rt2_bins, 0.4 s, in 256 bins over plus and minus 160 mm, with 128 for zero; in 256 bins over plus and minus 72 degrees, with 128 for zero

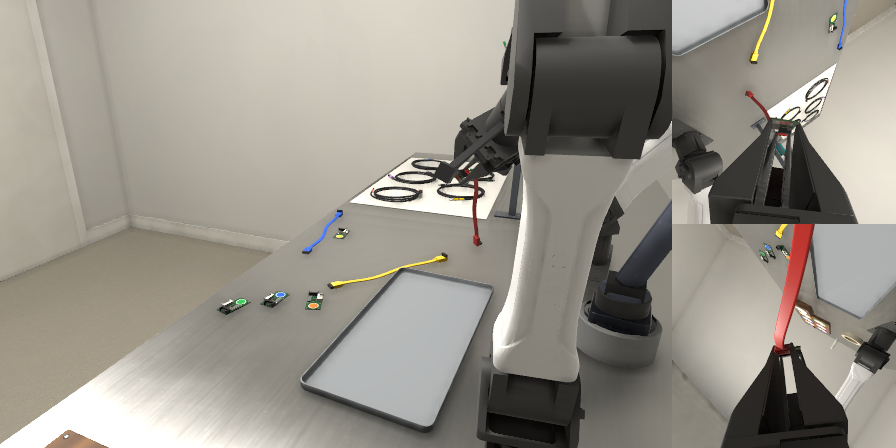R 249 -102 996, 45 81 -38, -74 9 -67, 13. L 244 -39 1007, 46 -58 -67, 74 -17 66, 24. Camera 18 665 1193, 51 -78 -35, -84 -54 -2

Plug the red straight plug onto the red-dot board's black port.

0 128 129 129 128 127 128 245 128 127 129 128 128 128 208
